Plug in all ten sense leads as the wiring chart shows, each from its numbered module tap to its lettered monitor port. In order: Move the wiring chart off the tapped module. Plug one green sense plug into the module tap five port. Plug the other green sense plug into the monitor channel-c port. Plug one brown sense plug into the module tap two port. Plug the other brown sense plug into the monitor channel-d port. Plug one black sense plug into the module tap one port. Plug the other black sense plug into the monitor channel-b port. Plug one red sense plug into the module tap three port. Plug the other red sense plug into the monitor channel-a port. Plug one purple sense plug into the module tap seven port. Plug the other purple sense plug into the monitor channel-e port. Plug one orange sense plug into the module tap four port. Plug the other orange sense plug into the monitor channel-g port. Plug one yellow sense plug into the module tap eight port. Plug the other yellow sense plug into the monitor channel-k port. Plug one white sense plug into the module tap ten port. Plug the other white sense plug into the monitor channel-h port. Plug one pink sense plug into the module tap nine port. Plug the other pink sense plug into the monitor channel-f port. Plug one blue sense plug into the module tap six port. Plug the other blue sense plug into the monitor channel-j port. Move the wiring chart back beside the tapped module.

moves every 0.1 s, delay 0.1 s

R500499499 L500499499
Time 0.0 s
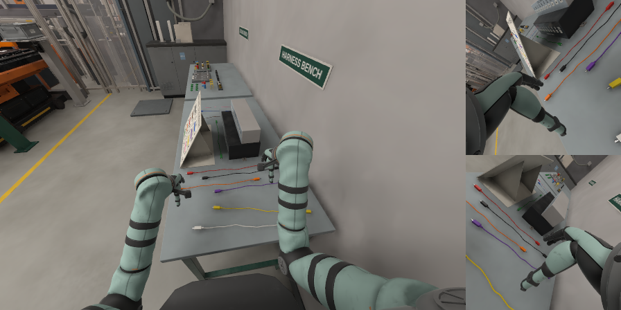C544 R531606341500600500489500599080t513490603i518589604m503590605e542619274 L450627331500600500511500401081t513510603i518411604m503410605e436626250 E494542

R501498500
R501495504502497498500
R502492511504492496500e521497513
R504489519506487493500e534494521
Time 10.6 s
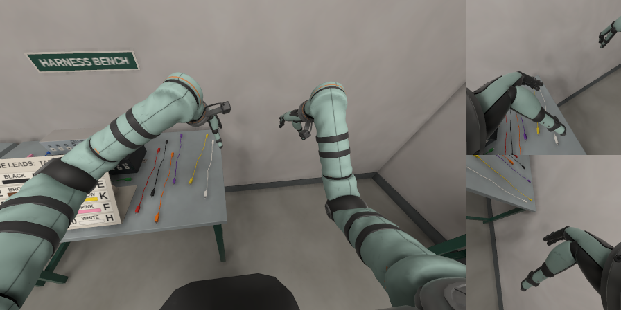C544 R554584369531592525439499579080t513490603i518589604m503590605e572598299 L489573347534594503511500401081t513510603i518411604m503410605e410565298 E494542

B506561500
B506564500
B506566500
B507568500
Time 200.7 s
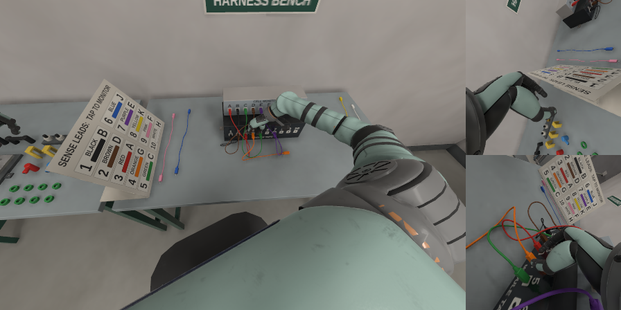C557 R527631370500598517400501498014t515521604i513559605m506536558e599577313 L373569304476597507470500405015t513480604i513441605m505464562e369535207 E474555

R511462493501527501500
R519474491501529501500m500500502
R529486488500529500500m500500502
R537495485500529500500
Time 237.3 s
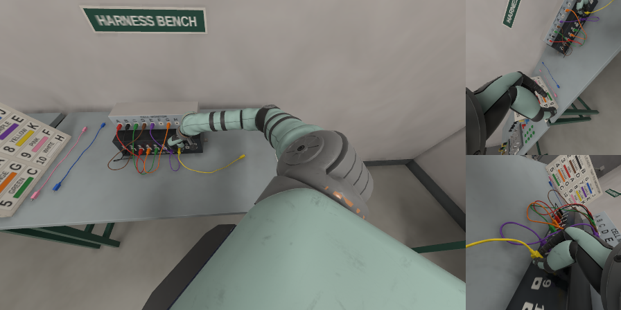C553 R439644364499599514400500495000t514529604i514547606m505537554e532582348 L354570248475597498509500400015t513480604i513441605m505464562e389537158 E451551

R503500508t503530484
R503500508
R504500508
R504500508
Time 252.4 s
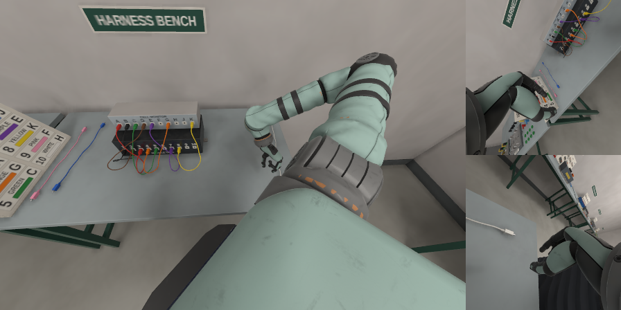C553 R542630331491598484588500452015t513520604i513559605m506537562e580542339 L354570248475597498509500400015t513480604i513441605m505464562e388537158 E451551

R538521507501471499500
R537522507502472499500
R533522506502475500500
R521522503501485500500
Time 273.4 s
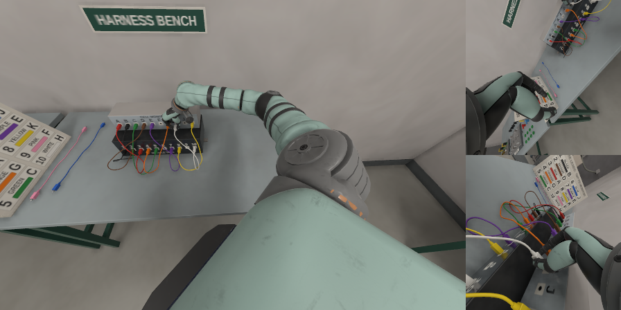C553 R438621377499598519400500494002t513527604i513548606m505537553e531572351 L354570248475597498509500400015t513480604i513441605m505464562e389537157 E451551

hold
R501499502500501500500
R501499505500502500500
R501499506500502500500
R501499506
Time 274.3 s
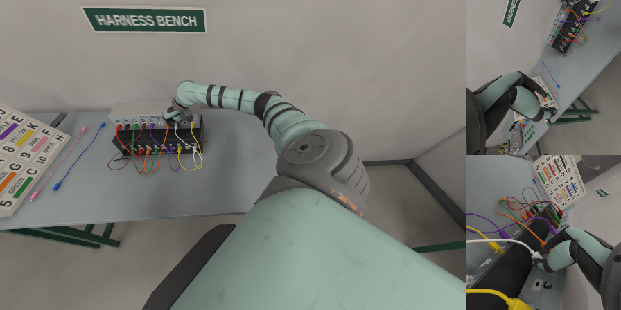C553 R438621380499598519400500496002t514527604i513547605m506537554e530572351 L354570248475597498509500400015t513480604i513441605m505464562e389537158 E451551

Rt501512496i502488495
R502499503t502521492i504479491
R502500504t503531485i506471483
R502500505t503531484i506470482
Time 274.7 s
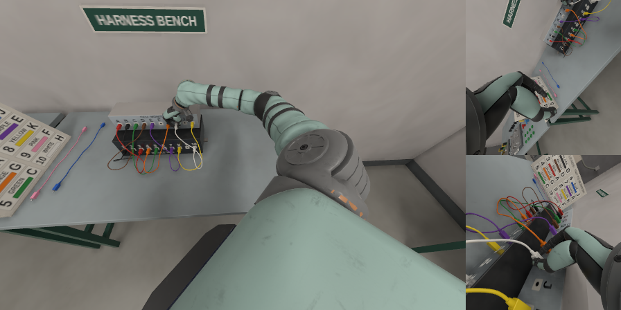C553 R438621381499598519400500496001t514528604i514547605m506537554e530572351 L354570248475597498509500400015t513480604i513441605m505464562e389537158 E451551

R503500507t503531484i507470482
R503500508m500501499
R503500508
R504501508
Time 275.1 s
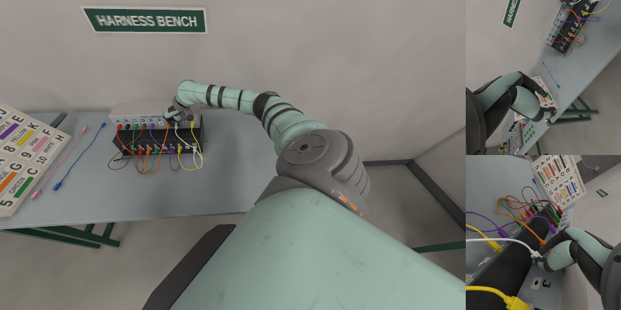C553 R438621382499598519400500496001t515529604i514547605m506538553e529573352 L354570249475597498509500400015t513480604i513441605m505464562e389537159 E451551

R504501508
R504500508
R503499507i507469481
hold
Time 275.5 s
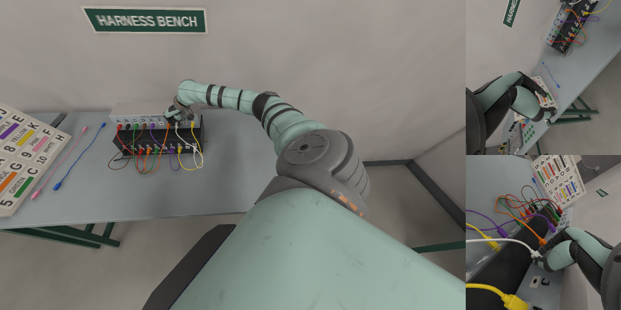C553 R438621383499598518400500496001t515529604i514547606m506538553e529573352 L354571249475597498509500400015t513480604i513441605m505464562e389537159 E451551

R503501506
hold
hold
hold
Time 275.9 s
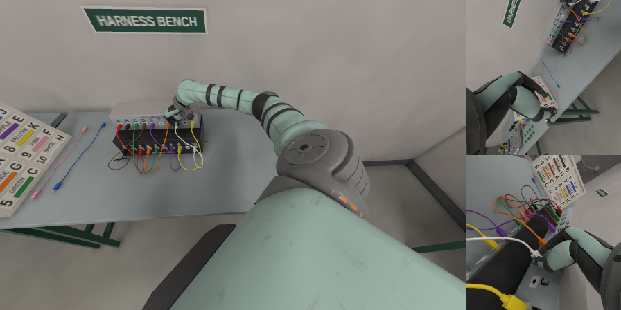C553 R437621384499598519400500496001t515529604i514547606m506538553e528573352 L354570249475597498509500400015t513480604i513441605m505464562e389537159 E451551

R503499502t500520491i504478489
R502498499500500500500t500505498i501495498
R501499499t501499500i500501500
Rt501499500i500501500
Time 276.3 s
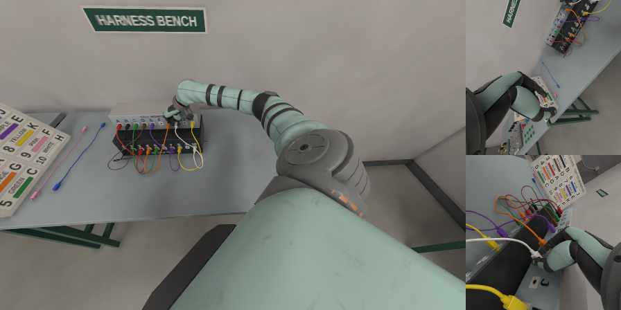C553 R437621382499598518400500496003t515527604i514548606m506538553e529573351 L354570248475597498509500400015t513480604i513441605m505464562e389537158 E451551

Rt500499500i499502500
R502496499t500498500i499502500
R502482497t499493500i499508499m500500502
R502466495t499492500i500511499m500499505
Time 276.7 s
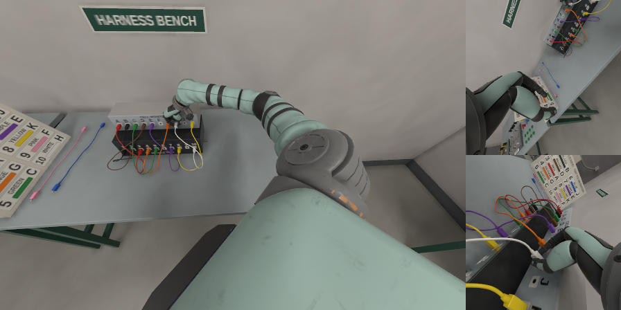C553 R438618382499598519400500496007t515525604i513552606m506538553e530571351 L354570248475597498509500400015t513480604i513441605m505464562e389537157 E451551

R503451495502501500500t499495500i500509499m500499504
R506441499503502500500t499498500i500504500m500499506
R517443508504503500500i500499500m499500505
R530452518504503500500
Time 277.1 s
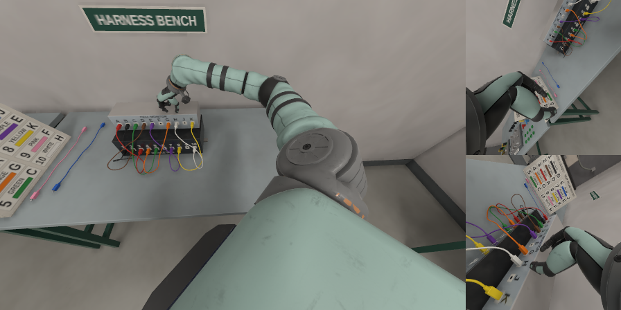C553 R441595383500597523400500499016t514520604i513560605m506537560e534559354 L354570248475597498509500400015t513480604i513441605m505464562e389537157 E451551

R542471528504503500500i500499500m500500503
R551490535504503500500t499500500
R554497537504502500500
R554499537504502499500
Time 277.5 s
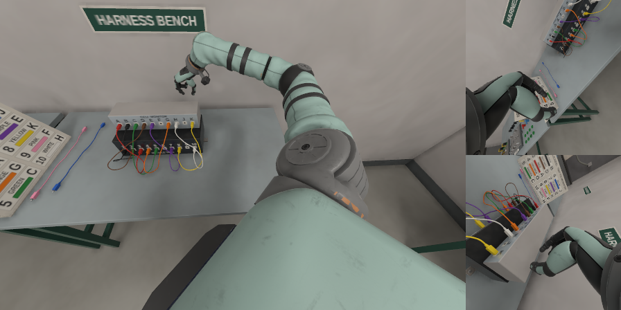C553 R462588397500596529400499503015t513520604i513559605m506537562e549554353 L354570248475597498509500400015t513480604i513441605m505464562e389537157 E451551

R554499537504503499500
R553499536504503499500
R551501535505503499500
R547504531504503500500
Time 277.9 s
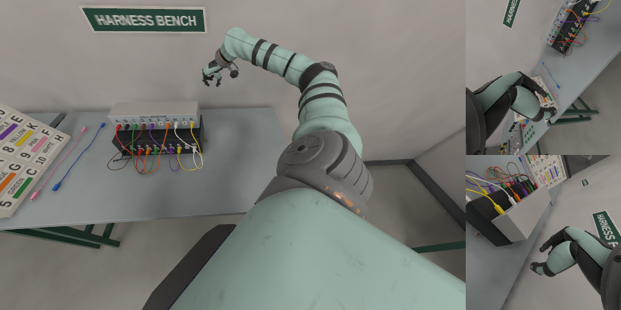C553 R485588414502593536400500507015t513520604i513559605m506537562e560552350 L354570248475597498509500400015t513480604i513441605m505464562e388537157 E451551

R531511520503502500500
R515517509503502499500
R506512503
R501505500
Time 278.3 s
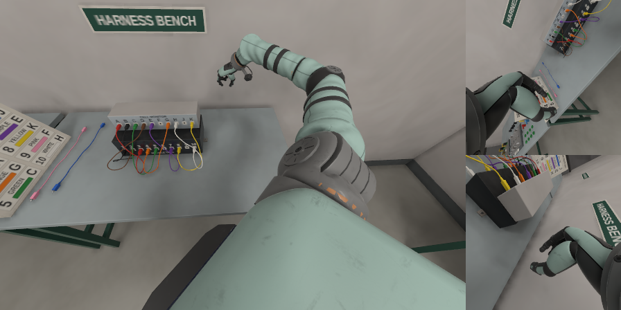C553 R494594421503592539400500509015t513520604i513559605m506537562e563554348 L354570248475597498509500400015t513480604i513441605m505464562e388537157 E451551

hold
hold
R501498498
hold
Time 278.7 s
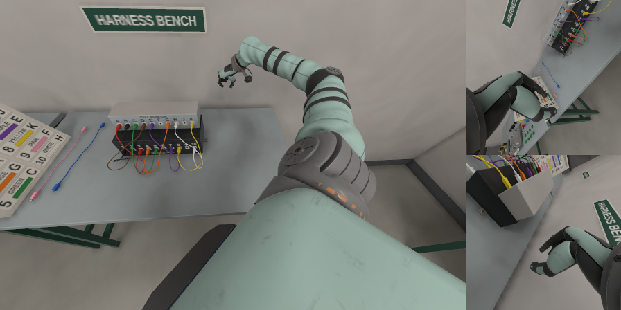C553 R494595421504592539400500509015t513520604i513559605m506537562e563554349 L354570248475597498509500400015t513480604i513441605m505464562e389537157 E451551

hold
B504504501
B512511503
B521519504
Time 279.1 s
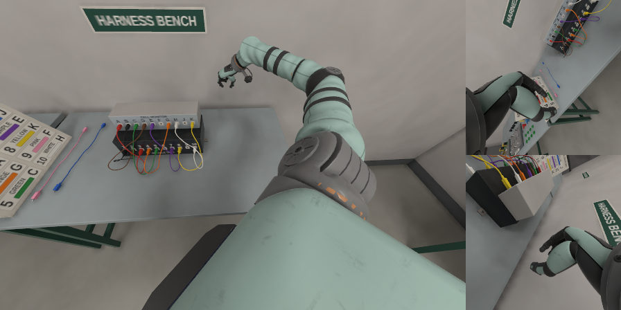C553 R493595421503592539400499509015t513520604i513559605m506537562e560554349 L353569248474597498509500400015t513480604i513441605m505464562e386537158 E451551

B528526506
B535532508
B540537509
B544541509
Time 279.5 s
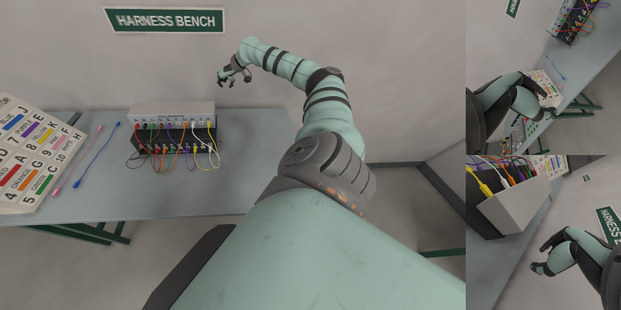C553 R494595421504592539400500509015t513520604i513559605m506537562e566554348 L354570248475597498509500400015t513480604i513441605m505464562e391537158 E451551

B546543510
B546543510
B545542510
B543539509
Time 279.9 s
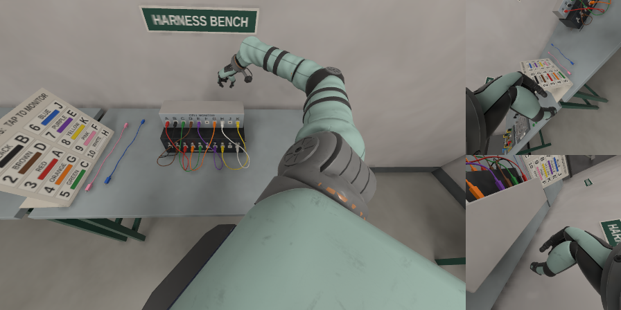C553 R494595421504592539400500509015t513520604i513559605m506537562e564554348 L354570248475597498509500400015t513480604i513441605m505464562e389537157 E451551

B539536508
B533531507
B526524506
B518516504
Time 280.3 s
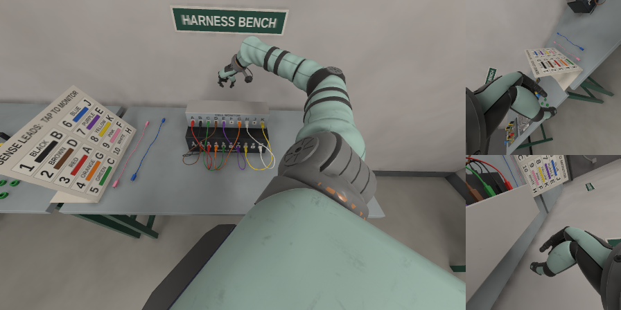C553 R495595420504592539400501509015t513520604i513559605m506537562e566554348 L355571248476597498509500400015t513480604i513441605m505464562e391536157 E451551

B509508502
B505504501
B509507502
B517513503
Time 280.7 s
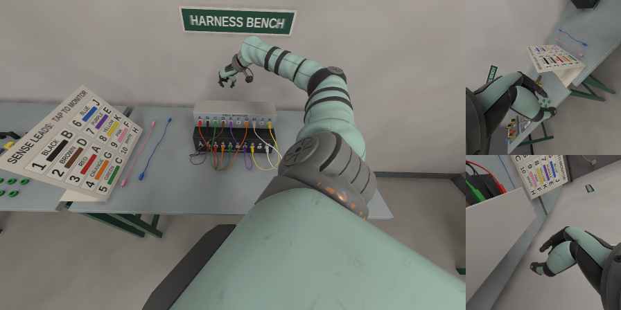C553 R494595421503592539400499509015t513520604i513559605m506537562e561554348 L354569248474597498509500400015t513480604i513441605m505464562e387536157 E451551

B526520505
B534526507
B540531509
B545536509
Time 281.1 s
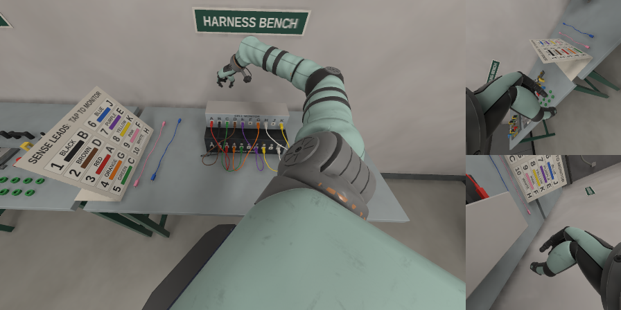C553 R493595420504592539400500509015t513520604i513559605m506537562e562554349 L353570248475597498509500400015t513480604i513441605m505464562e388537157 E451551

B549538510
B550539510
B549538510
B547537510
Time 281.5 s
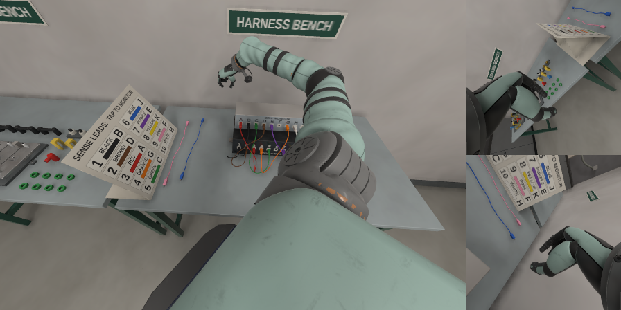C553 R494595421504592539400500509015t513520604i513559605m506537562e567554348 L354570248475597498509500400015t513480604i513441605m505464562e392537158 E451551

B544534509
B538530508
B531524507
B523518505
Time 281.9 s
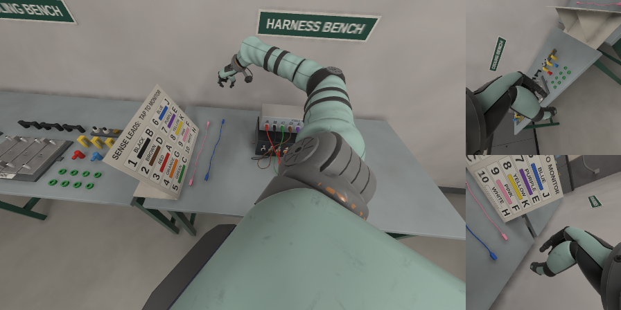C553 R495595420504592539400501509015t513520604i513559605m506537562e568554348 L355571248476597498509500400015t513480604i513441605m505464562e393536157 E451551

B514511503
hold
hold
hold
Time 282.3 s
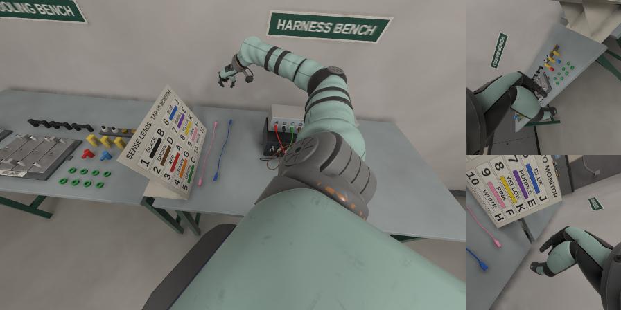C553 R495594420504592539400500509015t513520604i513559605m506537562e564554348 L355570248475597498509500400015t513480604i513441605m505464562e389536157 E451551

hold
hold
hold
hold
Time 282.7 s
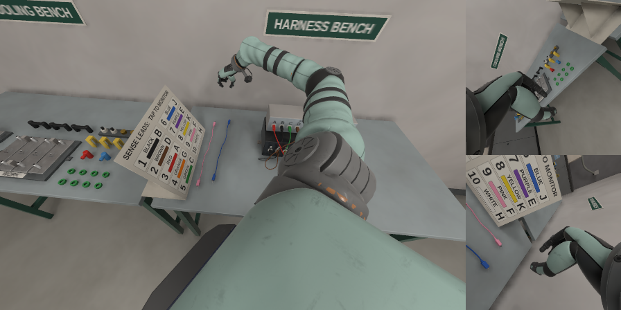C553 R494595421504592539400500509015t513520604i513559605m506537562e563554349 L354570248475597498509500400015t513480604i513441605m505464562e388537158 E451551

hold
hold
hold
R501500499 L501500499
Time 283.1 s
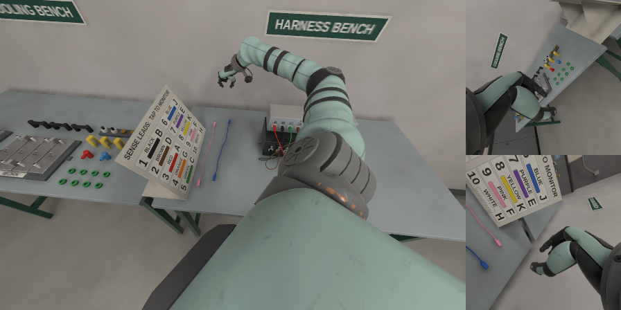C553 R494595421504592539400500509015t513520604i513559605m506537562e563554349 L354570248475597498509500400015t513480604i513441605m505464562e388537157 E451551

R499505499e498512501 L499506500e498510502
R499514499e498524501 L499514500e497522502
R499521499e498530501 L499522499e497528501
R500522500e498528501 L500523499e497525501
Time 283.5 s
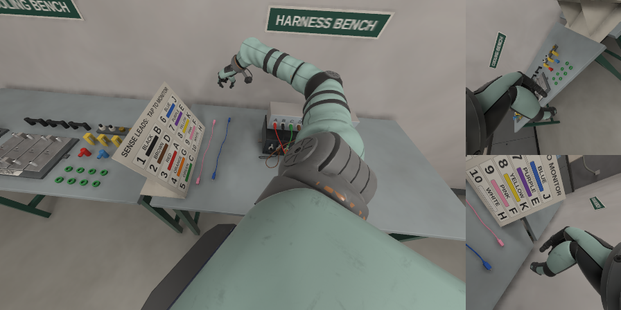C553 R495596420504592539400500509015t513520604i513559605m506537562e564558348 L355572248475597498509500400015t513480604i513441605m505464562e389539157 E451551

R501518499e499523501 L501518499500500500500e498521501
R502513499500500500500e500519501 L502513499e498519501
R502513498e500521502 L502514498e498520501
R501509498e500521502 L501510498e498520501
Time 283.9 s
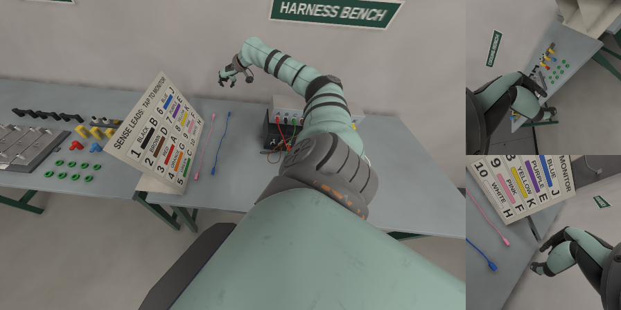C554 R497596418504592538400500509015t513520604i513559605m506537562e566559346 L357572246475597498509500400015t513480604i513441605m505464562e390540155 E451551

Re500512501 L500502498e498512501
hold
hold
hold
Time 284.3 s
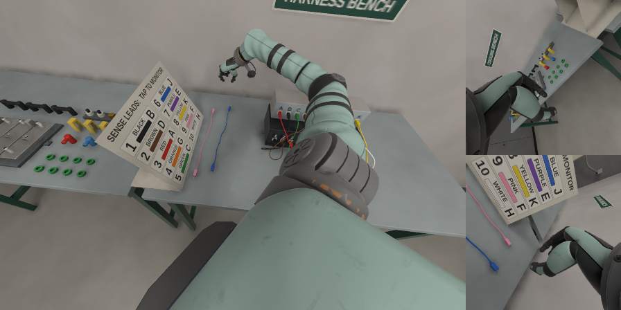C555 R499593417504592538400500509015t513520604i513559605m506537562e568558345 L359569245475597498509500400015t513480604i513441605m505464562e391539154 E451551

hold
R500499499 E497498
E482486
E461470
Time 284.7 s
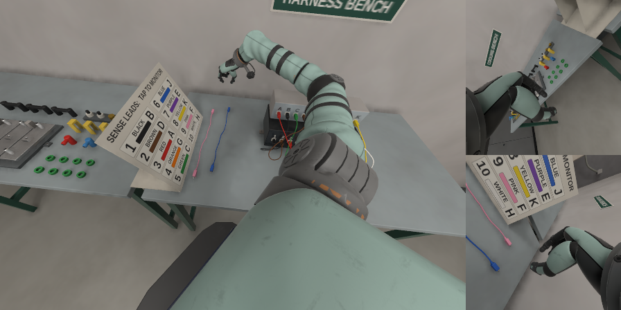C553 R491594416502592538400500505015t513520604i513559605m506537562e563559348 L358570239475597496513500401015t513480604i513441605m505464562e394540149 E449550

E449460
E458466
hold
hold
